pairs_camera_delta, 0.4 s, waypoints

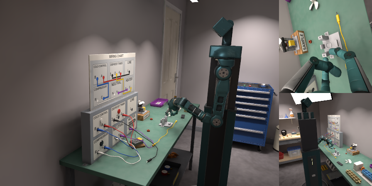R 245 167 1787, -24 65 72, 17 76 -62, 30, tips 0 29 106, 17 10 152, -17 10 153. Base. Camera 1504, 3 -98 -21

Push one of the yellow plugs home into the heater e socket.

position x=+76 y=+31 z=+85 rotation rx=+0.5 ry=+19.9 rz=+1.3 grip=-1 thumb thumb_x=+0 thumb_y=+0 thumb_z=+0 index index_x=+0 index_y=+0 index_z=+0 middle middle_x=+0 middle_y=+0 middle_z=+0 | base forward=+0 left=+0 turn_left=+0.0
